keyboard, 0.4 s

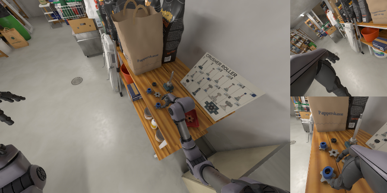R 134 627 361, -46 89 3, 20 7 98, 35, tips 15 12 124, 24 81 125, 5 43 74, -11 40 66, -27 38 59. L -551 372 181, 0 100 0, 36 0 -93, 96, tips 15 12 123, 26 -105 124, 5 -106 125, -16 -106 122, -40 -102 103. Base. Camera 682, 0 83 56, 100 0 0

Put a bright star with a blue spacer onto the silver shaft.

R> a3 f1 s3
